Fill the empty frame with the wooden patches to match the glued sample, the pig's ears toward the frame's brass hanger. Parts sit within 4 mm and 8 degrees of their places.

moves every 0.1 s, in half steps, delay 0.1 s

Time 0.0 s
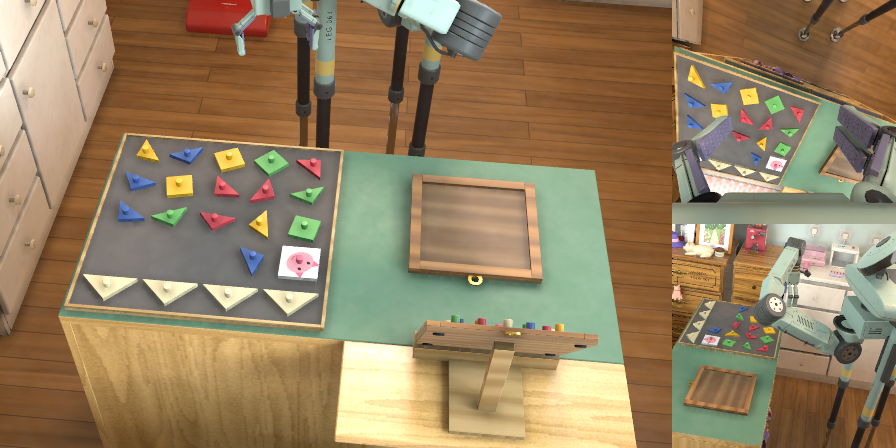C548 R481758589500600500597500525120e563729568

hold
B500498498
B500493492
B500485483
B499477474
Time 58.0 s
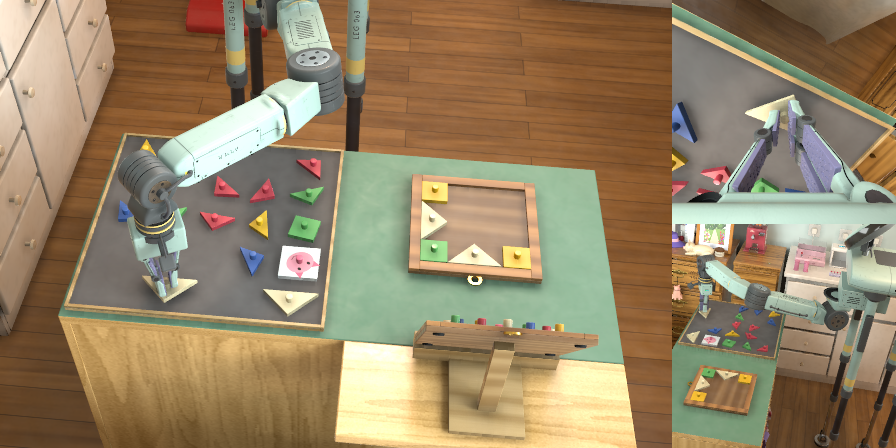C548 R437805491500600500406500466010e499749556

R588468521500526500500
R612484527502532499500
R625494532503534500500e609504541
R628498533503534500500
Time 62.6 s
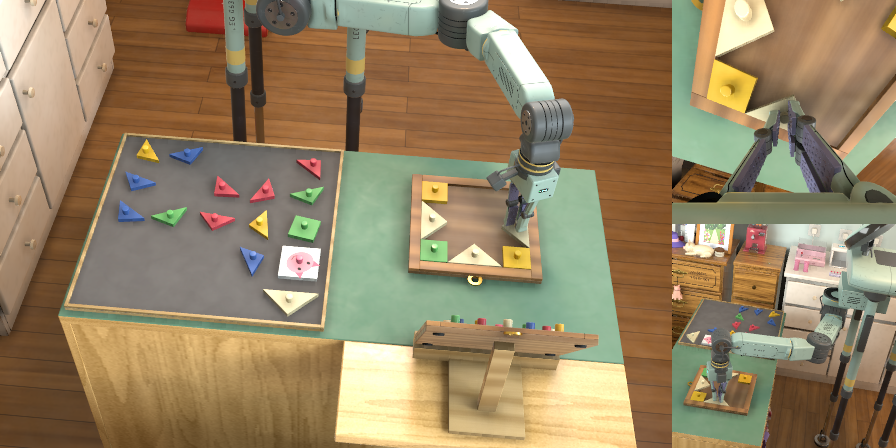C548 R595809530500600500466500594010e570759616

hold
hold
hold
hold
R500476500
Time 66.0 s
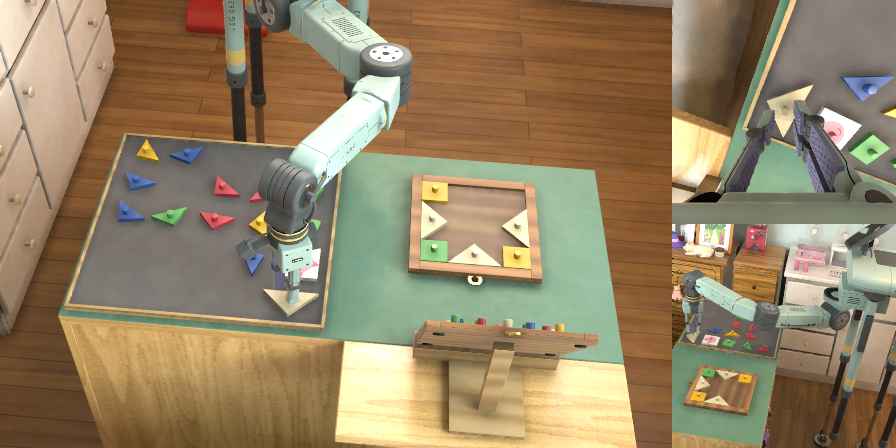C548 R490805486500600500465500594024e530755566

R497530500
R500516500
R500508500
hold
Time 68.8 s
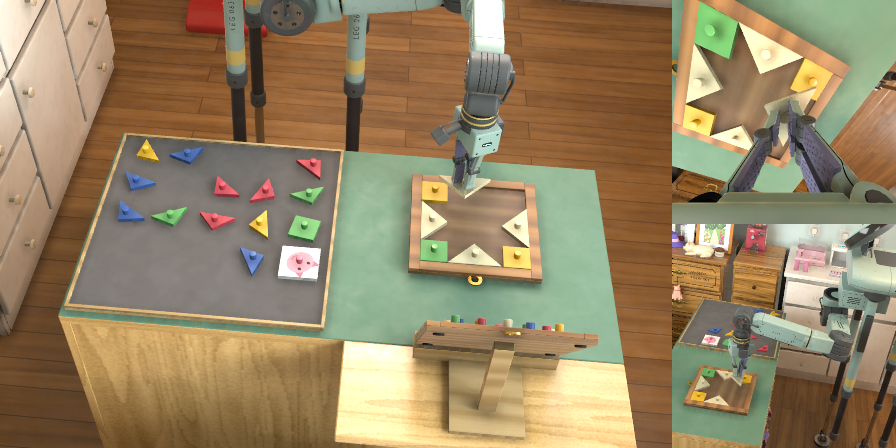C548 R572798548500600500465500594010e573753637

R518518512
R505518504
R501516502
R500510500
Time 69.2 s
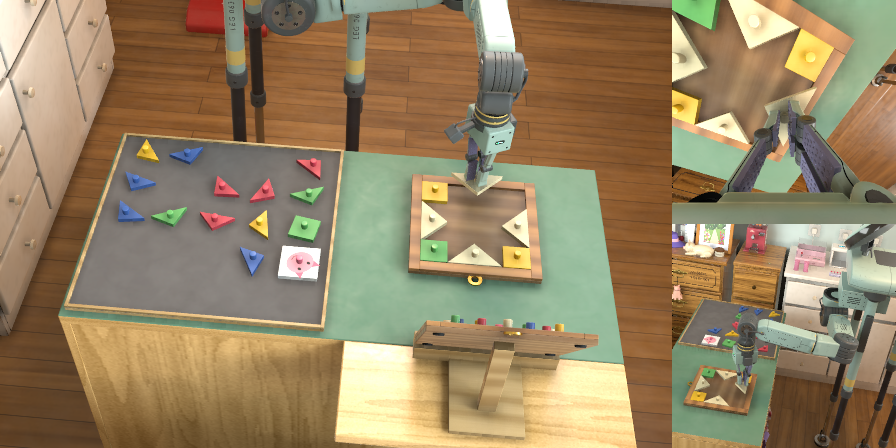C548 R577801551500600500466500594010e573754640

hold
hold
hold
R500512500
R500526500500502500500
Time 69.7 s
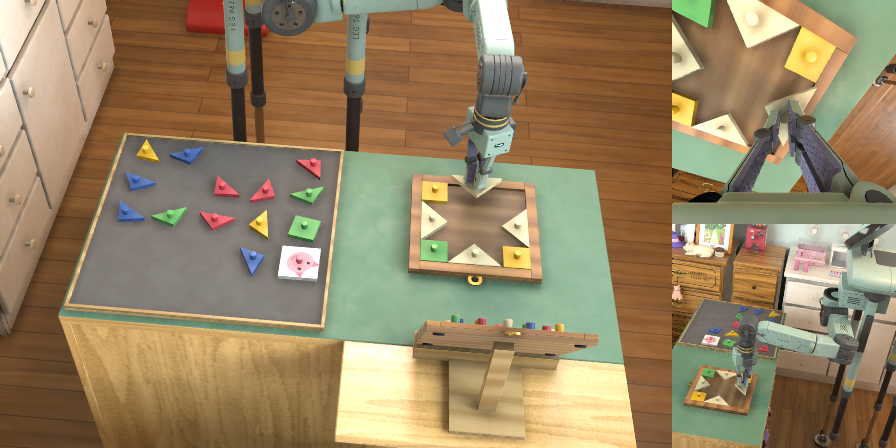C548 R577802551500600500466500594010e573755640

R500530500
R500524500
R500516503
R498508504
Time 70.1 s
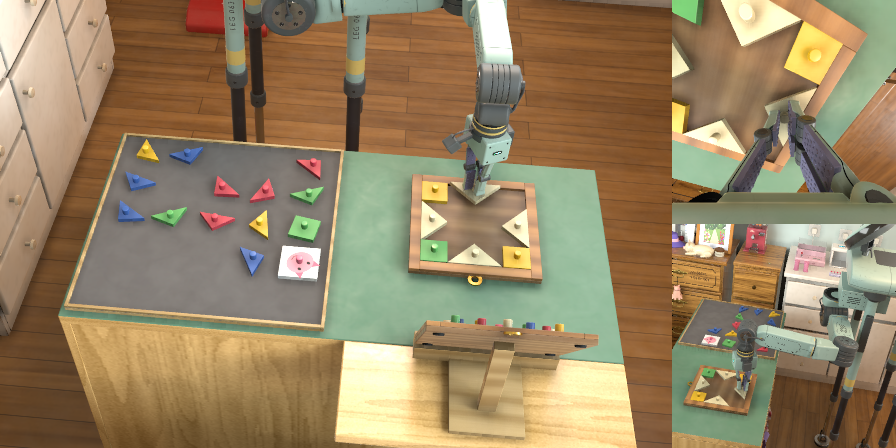C548 R577808551500600500466500594010e574758641

R495504506
R495502506
hold
hold
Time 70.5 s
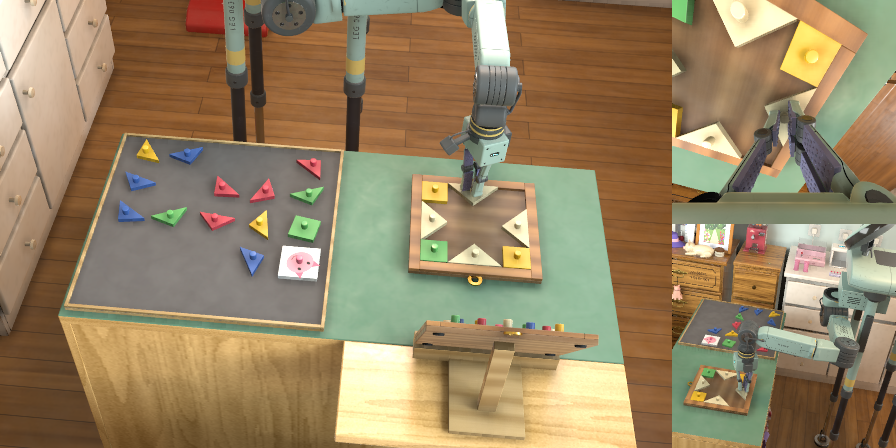C548 R576809552500600500466500594010e574758642

R500500500500500500510
R500500500500500500509
hold
hold
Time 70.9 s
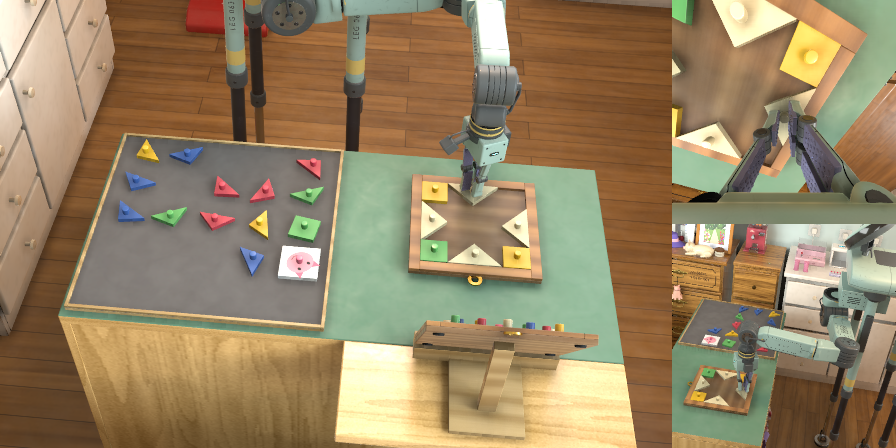C548 R576809552500600500466500594014e574758642

hold
hold
R500476500
R496456501500500500505
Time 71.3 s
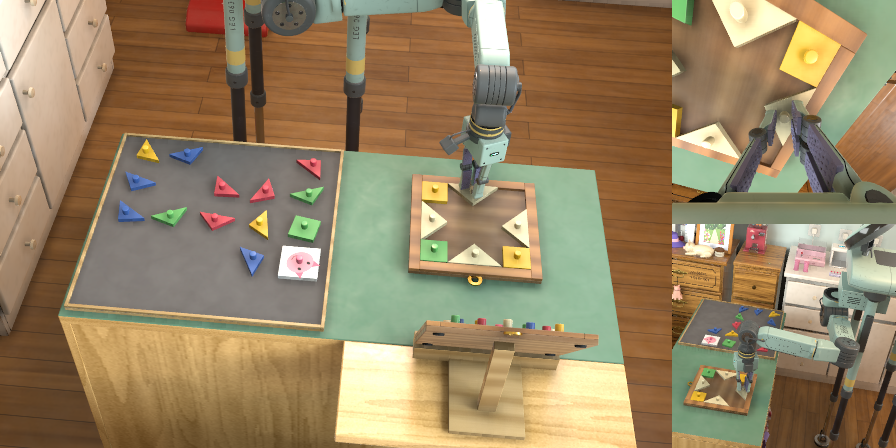C548 R576809552500600500466500594019e574758642

R474454494
R445472485
R412484471
R387492467
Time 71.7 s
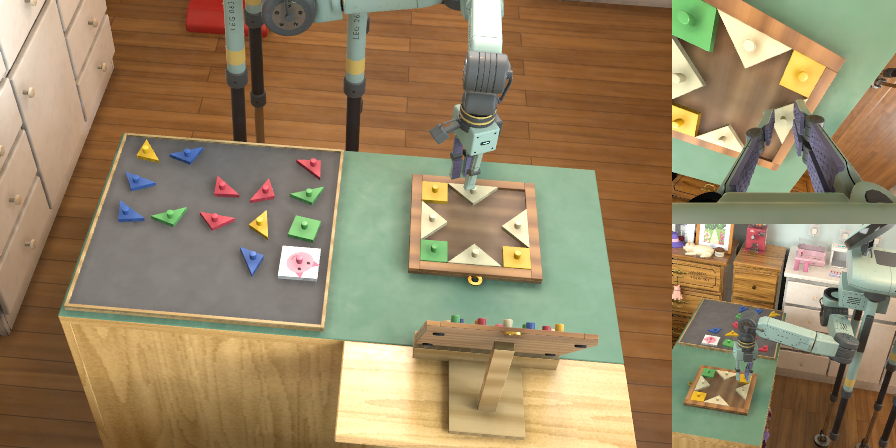C548 R568801550500600500466500594024e573754640

R376496465
R373498465
R374500463501502502500
R373500462
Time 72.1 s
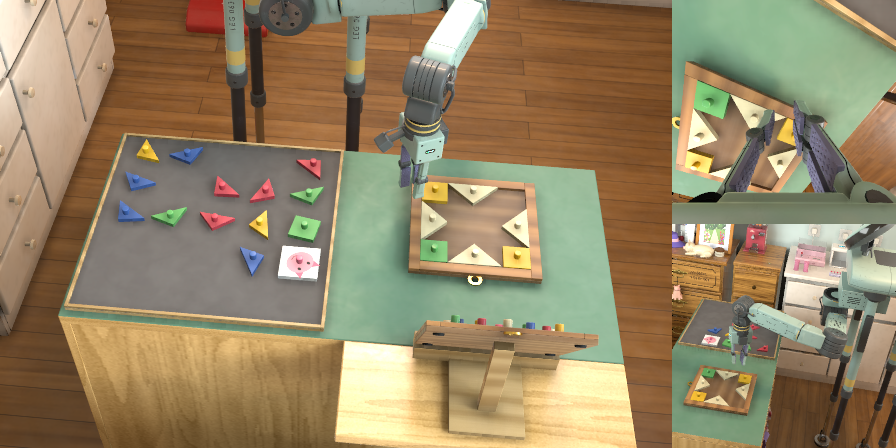C548 R543800543501600500466500594024e571751629

R370502461
R374500463
R374500463
R378500465
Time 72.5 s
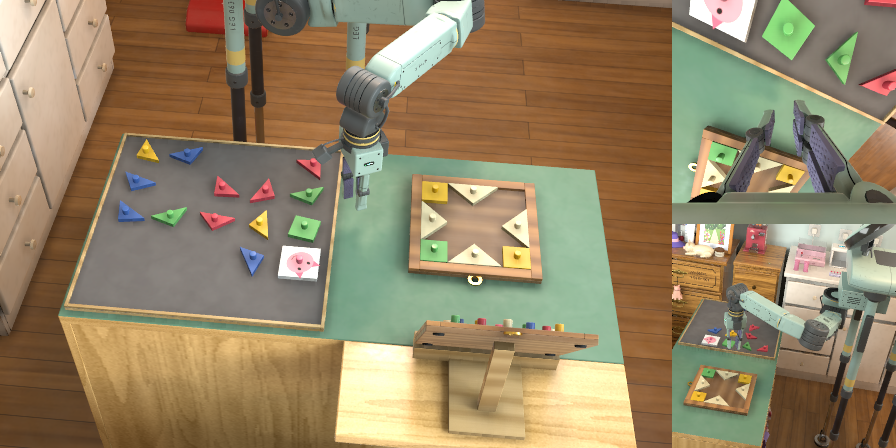C548 R516800535501600501467500594024e566748612

R396506470
R421510477
R454514486
R481516494
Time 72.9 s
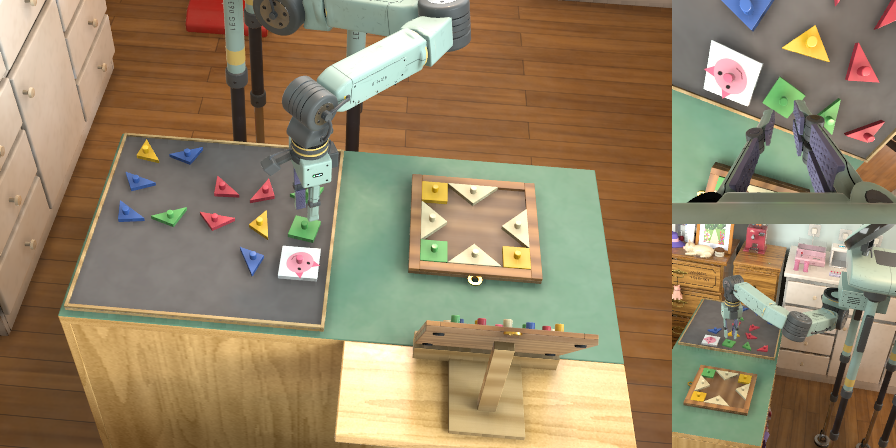C548 R496801529500600501467499594024e558746596

R496518498
R497516500
R500510500
R500504500
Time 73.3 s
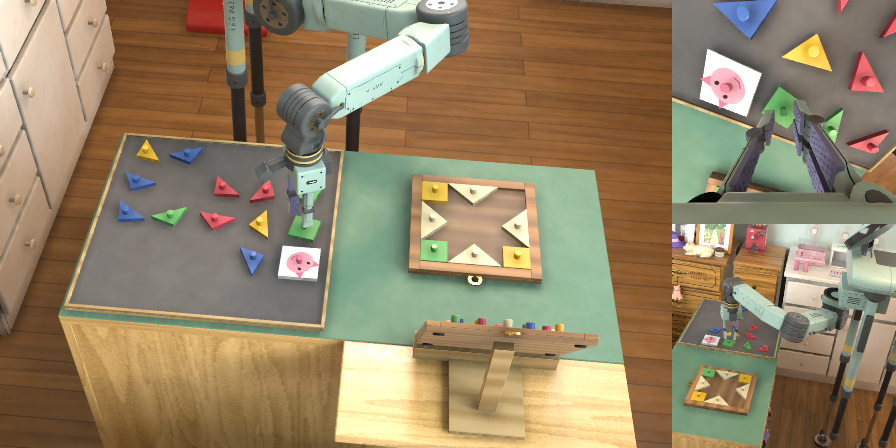C548 R495805529500600500467500594024e557748594

hold
hold
R502514499
R502528499500500500476
R502528499
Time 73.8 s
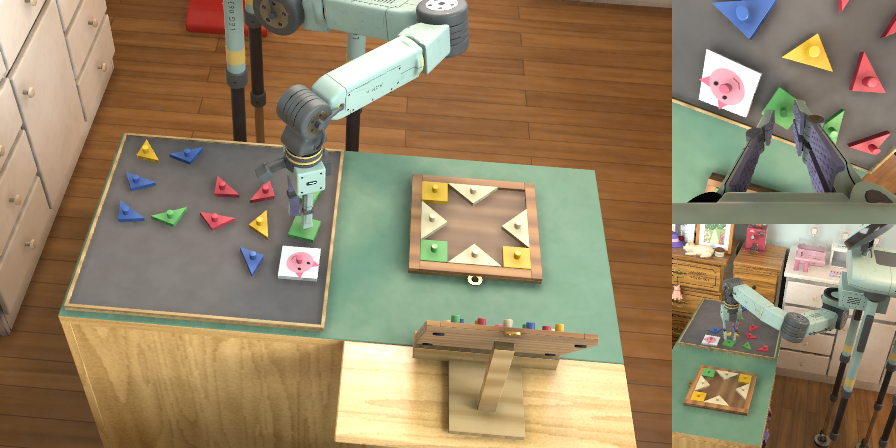C548 R495806529500600500467500594024e557748594

R500516500
hold
R500502500
hold
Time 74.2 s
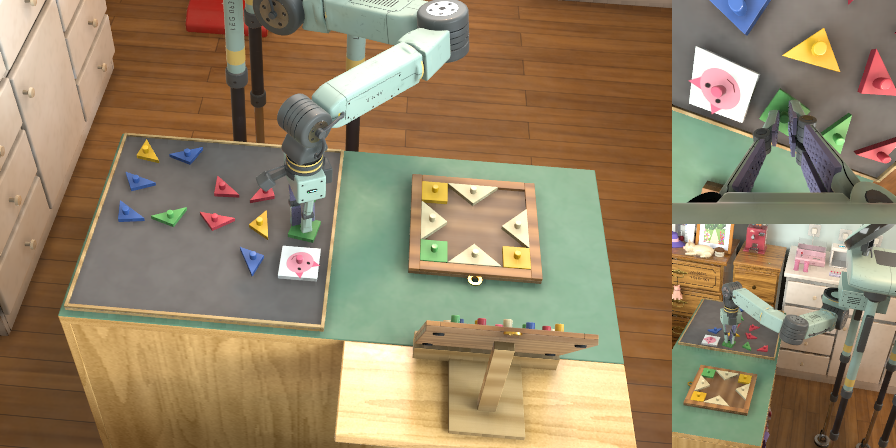C548 R495810529500600500467500594011e557750594

hold
hold
hold
R500476500
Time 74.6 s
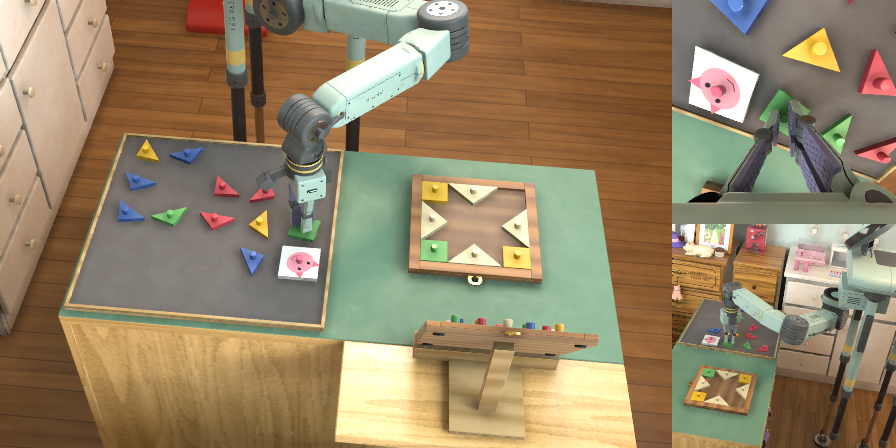C548 R495810529500600500467500594010e557750594

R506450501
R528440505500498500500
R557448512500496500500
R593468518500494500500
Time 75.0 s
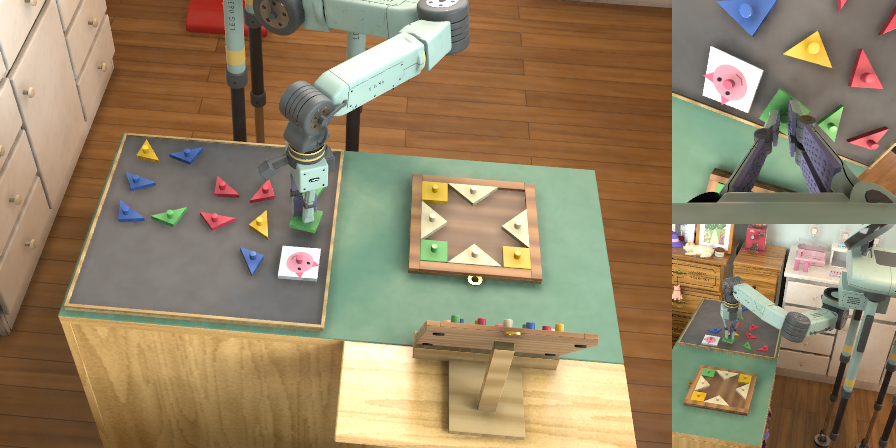C548 R497802529500600500467500594010e558747596

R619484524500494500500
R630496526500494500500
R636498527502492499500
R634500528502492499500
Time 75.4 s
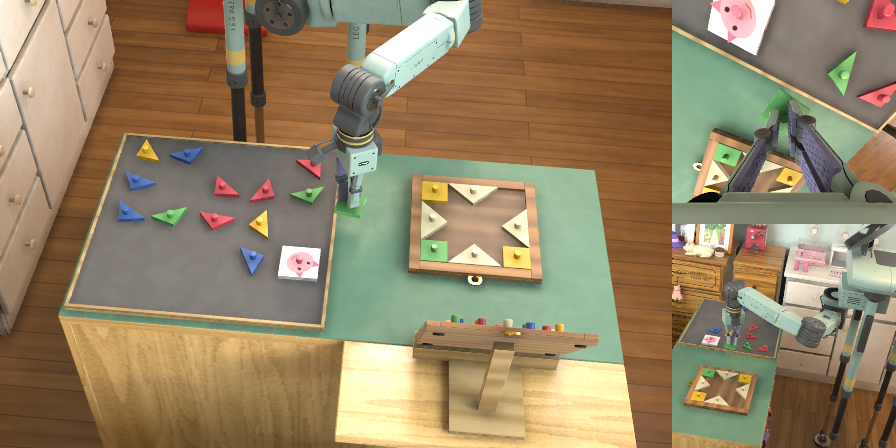C548 R520797533499600500463500593010e566747611

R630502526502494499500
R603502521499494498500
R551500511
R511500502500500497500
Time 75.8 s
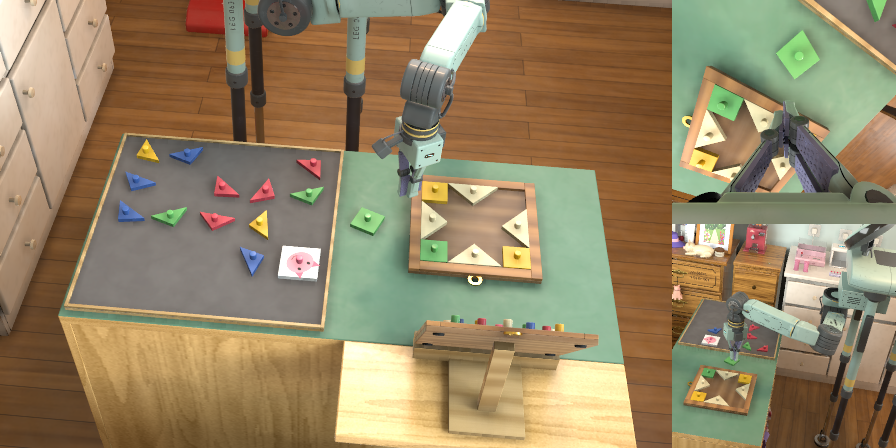C548 R546797539499600500458500591000e570749625

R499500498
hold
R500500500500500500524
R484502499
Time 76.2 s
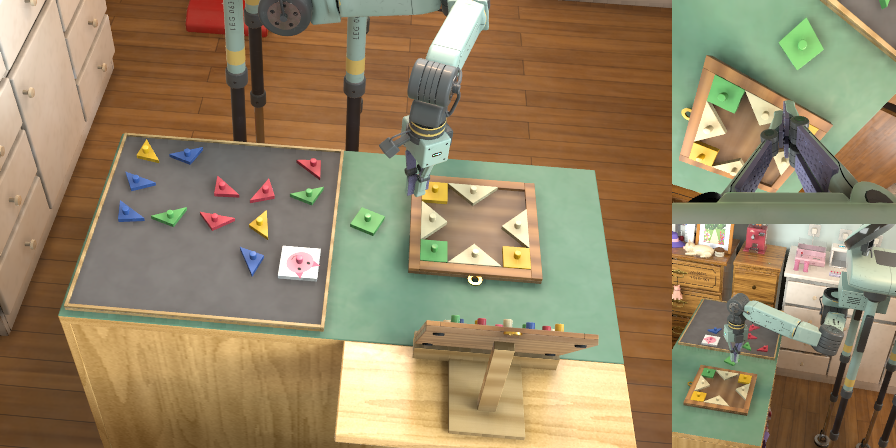C548 R547797539500600500458500591000e570749625

R462504495500502500500
R432508489500504500500
R413512487500504500500
R416514488500504500500
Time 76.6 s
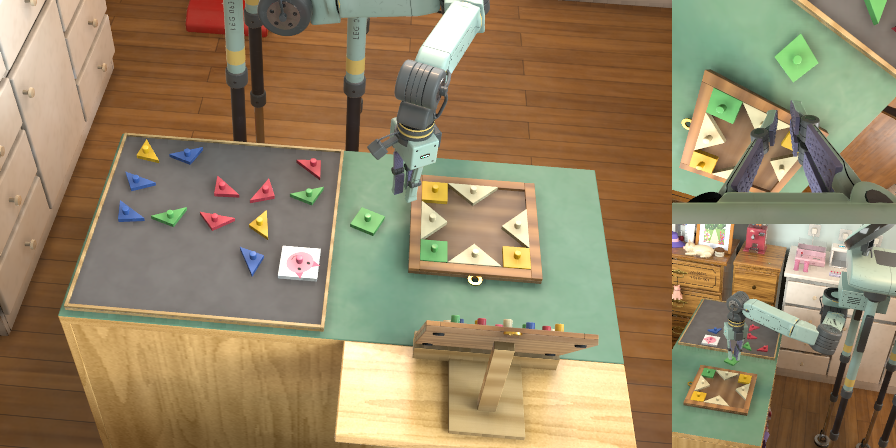C548 R540798538500600500459500591020e570749622

R434516490500504500500
R458518493
R478520496
R494518499
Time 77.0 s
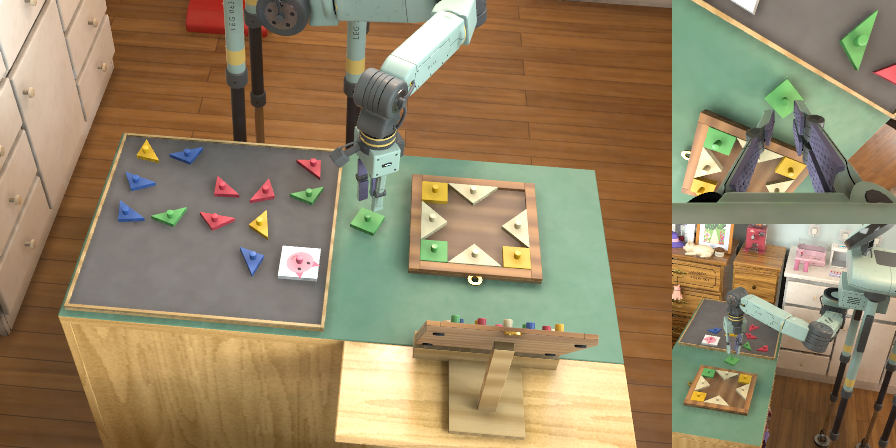C548 R526802536501600500462500592024e568749615

R498516501
R500510500
R500504500500502500500
hold
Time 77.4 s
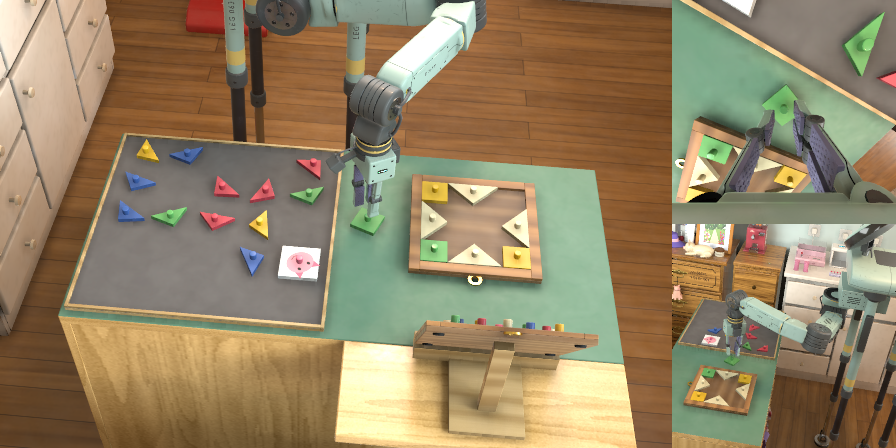C548 R525805536500600500462500592024e568750615

hold
R500510500
R502518499
R502526499
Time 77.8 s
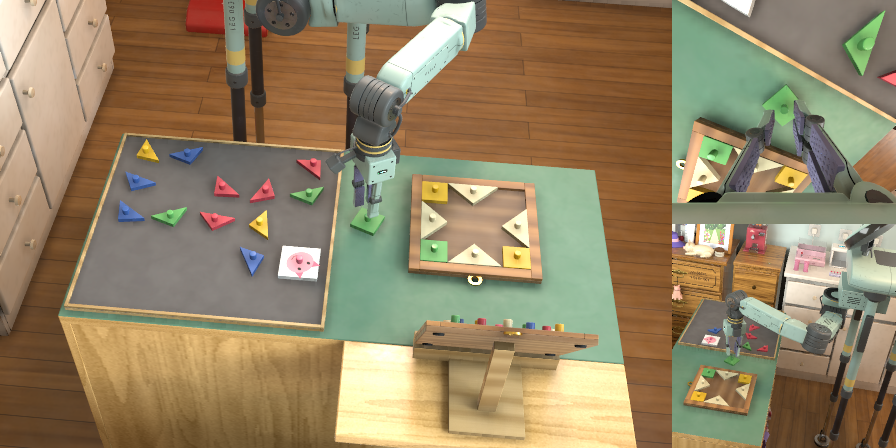C548 R525806536500600500462500593024e568751615

R500526500498500501476
R500522500
R502514499500500500500
R500508500
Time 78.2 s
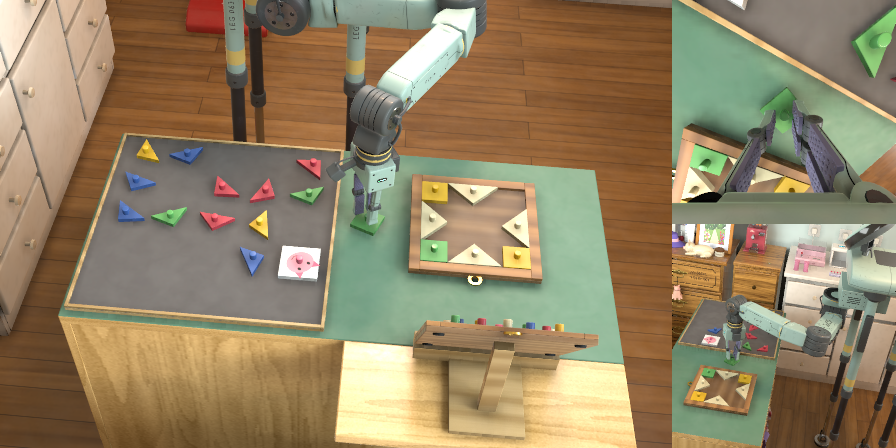C548 R525811536500600500462500593018e569753615

hold
hold
hold
hold
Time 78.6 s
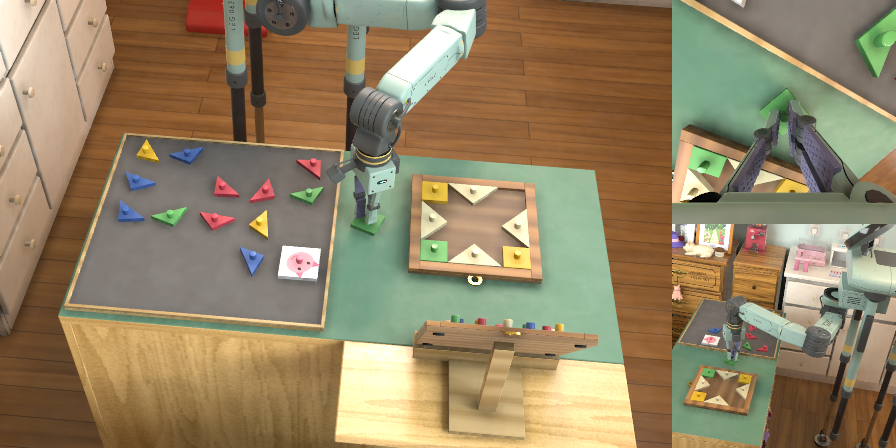C548 R525811536500600500462500593010e568754615

R500476500
R504450502
R528432505500494500500
R556436510500488500500
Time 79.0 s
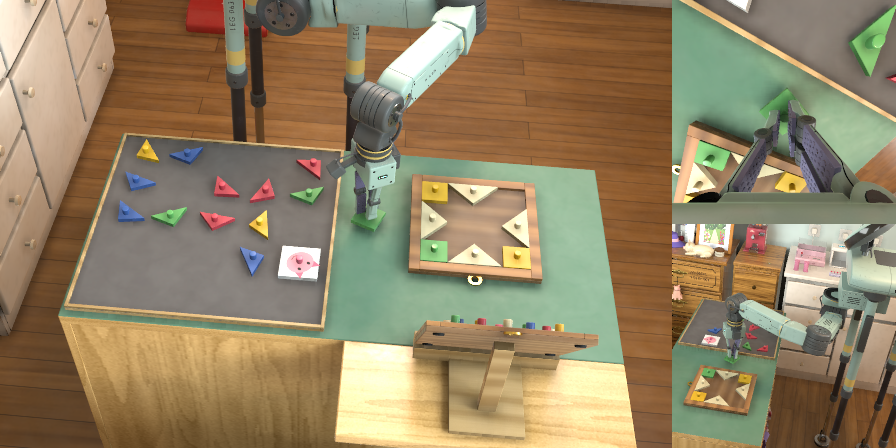C548 R525806536500600500463500593010e568751615

R589456516501484502500
R615478522500482500500
R629496524500480500500
R630500526502480499500
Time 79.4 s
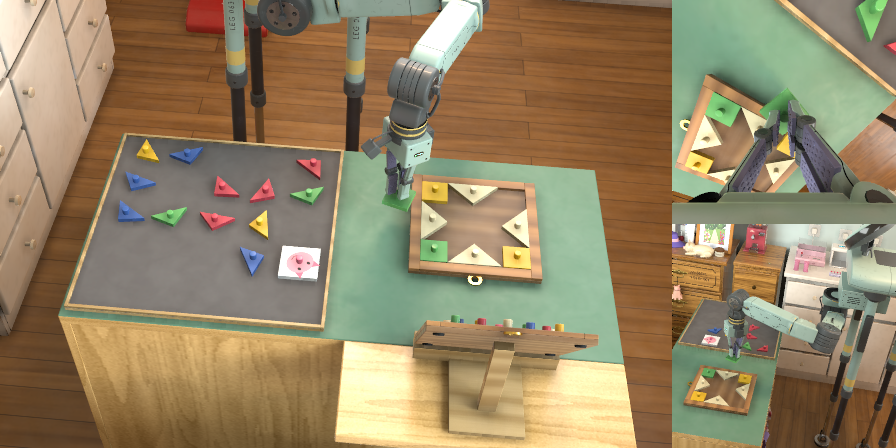C548 R542797539499600500453500588010e570748624

R629502524502480499500
R632500525500480497500
R632500525499480498500
R626502524499480498500
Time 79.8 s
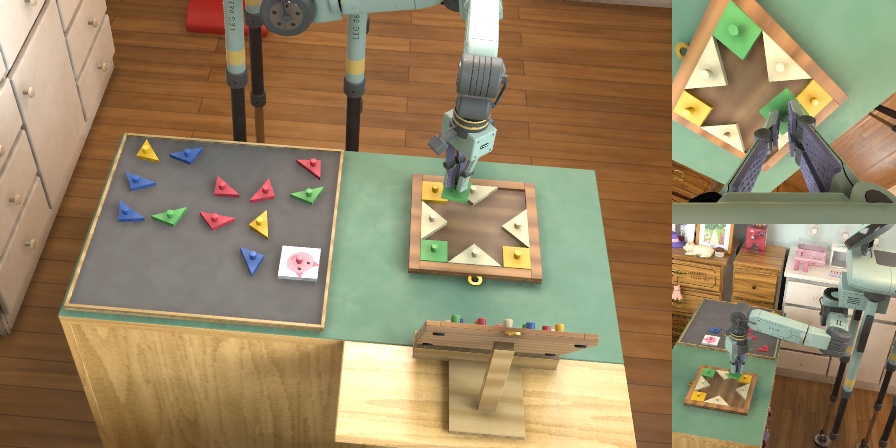C548 R569797544499600500441499580010e572749633

R604506520500482497500
R579510515500484497500
R546514507500490497500
R521518502
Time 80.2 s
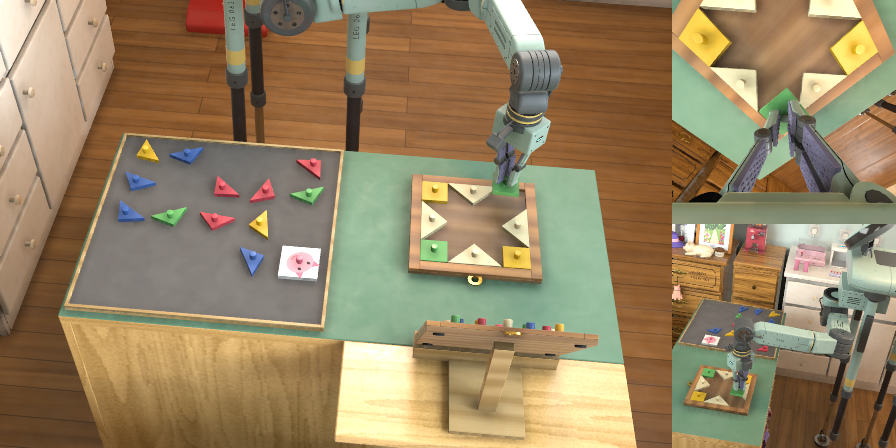C548 R592798548499600500431499572010e572751635

R504518499
R500516500
R499510498
R499504498
